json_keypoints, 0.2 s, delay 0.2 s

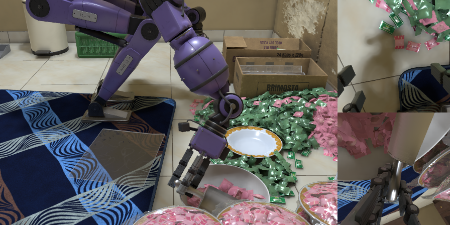R 314 -715 136, -49 -40 -77, -2 -88 47, 20. L 399 100 165, 0 0 -100, 0 -100 0, 128. Camera 276 -1444 745, 0 88 -47, 100 0 0
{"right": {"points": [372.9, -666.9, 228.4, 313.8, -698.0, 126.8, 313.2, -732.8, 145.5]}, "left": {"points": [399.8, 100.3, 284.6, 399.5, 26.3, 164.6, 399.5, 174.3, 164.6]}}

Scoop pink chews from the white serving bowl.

{"right": {"points": [374.5, -659.4, 226.2, 315.4, -711.3, 135.0, 315.6, -727.7, 146.4]}, "left": {"points": [399.8, 100.3, 284.5, 399.6, 26.3, 164.6, 399.6, 174.3, 164.5]}}
